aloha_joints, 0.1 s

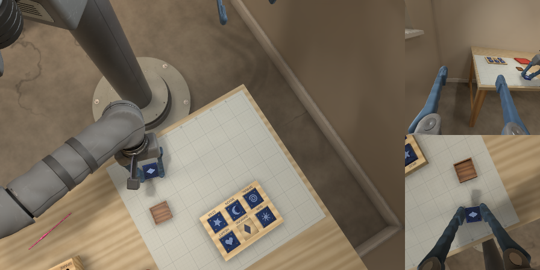R joints 75 82 -108 139 -162 97 97, 319 -403 23, 14 -26 -95, -87 -49 0, 38. L joints 19 55 -50 134 18 -25 -138, 462 53 165, 63 -75 -20, -77 -64 -3, 124. Camera 486 -453 868, -7 22 -97, 97 26 -1
[0.333, 0.955, -0.880, 2.338, 0.319, -0.438, -2.417, 1.00, 1.301, 1.431, -1.881, 2.433, -2.826, 1.698, 1.690, 0.31]

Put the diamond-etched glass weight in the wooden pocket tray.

[0.334, 0.954, -0.880, 2.338, 0.320, -0.438, -2.417, 1.00, 1.349, 1.441, -1.840, 2.425, -2.767, 1.733, 1.607, 0.27]
